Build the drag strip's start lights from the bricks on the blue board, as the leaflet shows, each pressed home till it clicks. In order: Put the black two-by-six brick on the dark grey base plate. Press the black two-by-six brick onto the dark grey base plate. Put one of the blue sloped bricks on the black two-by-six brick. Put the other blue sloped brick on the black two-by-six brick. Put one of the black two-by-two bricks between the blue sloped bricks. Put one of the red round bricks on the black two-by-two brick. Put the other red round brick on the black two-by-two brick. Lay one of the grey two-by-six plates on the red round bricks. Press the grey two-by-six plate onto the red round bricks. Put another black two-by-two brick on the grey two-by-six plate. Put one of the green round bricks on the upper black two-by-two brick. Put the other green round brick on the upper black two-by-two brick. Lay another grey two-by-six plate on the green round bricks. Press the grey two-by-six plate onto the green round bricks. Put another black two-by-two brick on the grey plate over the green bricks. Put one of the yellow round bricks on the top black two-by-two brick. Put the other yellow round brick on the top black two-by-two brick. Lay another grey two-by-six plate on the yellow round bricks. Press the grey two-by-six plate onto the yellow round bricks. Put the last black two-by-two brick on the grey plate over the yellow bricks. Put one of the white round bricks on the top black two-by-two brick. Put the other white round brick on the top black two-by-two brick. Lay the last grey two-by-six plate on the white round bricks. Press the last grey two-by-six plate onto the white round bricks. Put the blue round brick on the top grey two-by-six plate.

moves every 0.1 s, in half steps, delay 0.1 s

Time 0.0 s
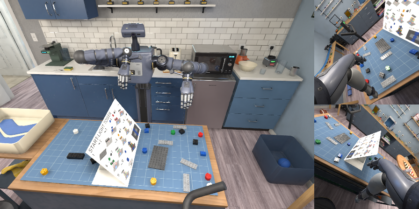C535 R447633503500600500486500401096t515488623i521606624m504606625r487607622l472604602e371588515 L543645461500600500514500599096t515512623i521394624m504394625r487393622l472396602e590623547

hold
R500496500 L500496500
R500486500e500486500 L500486500e500486500
R500474500e500472500 L500472500e500472500
R498462501e500462500 L498462501e500462500
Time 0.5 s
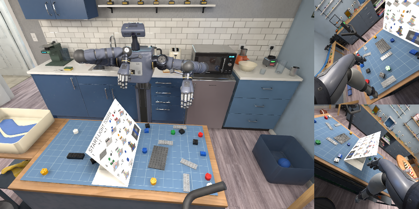C535 R447631502500600500486500401096t515488623i521606624m504606625r487607622l472604602e371587515 L543643461500600500514500599096t515512623i521394624m504394625r487393622l472396602e590622547

R498452501e500458500 L498452501e499460498
R498446501e501452502 L500446500e499458496
R500450500e501452502 L500450500e500456497
R500456500e500456500 L500456500e500456500
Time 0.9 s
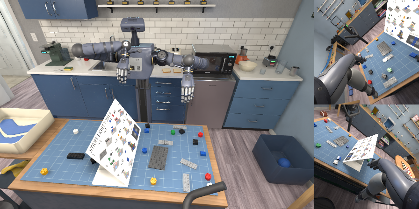C535 R447620503500600500486500401096t515488623i521606624m504606625r487607622l472604602e371577515 L543632461500600500514500599096t515512623i521394624m504394625r487393622l472396602e590613547

R500456500e500456500 L500456500e500456500
R500456500e500456500 L498456501e500456500
R500458500e500456500 L498458501e500456500
R498458501e500456500 L500456500e500456500
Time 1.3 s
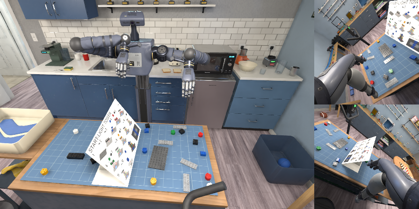C535 R447611503500600500486500401096t515488623i521606624m504606625r487607622l472604602e371568515 L542623461500600500514500599096t515512623i521394624m504394625r487393622l472396602e590604546

R498456501e500456500 L500456500e500456500
R500456500e500458500 L500458500e501456502
R500460500e500460500 L498460501e501458502
R500462500e500460500 L500460500e500460500
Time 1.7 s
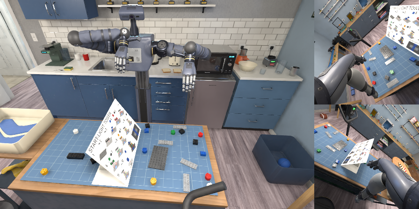C535 R447601503500600500486500401096t515488623i521606624m504606625r487607622l472604602e371558515 L543613461500600500514500599096t515512623i521394624m504394625r487393622l472396602e590594547

R500464500e502460499 L500464500e501460502
R500470500e500464497 L500472500e502456506
R500482503e500478497 L498482501e502468506
hold
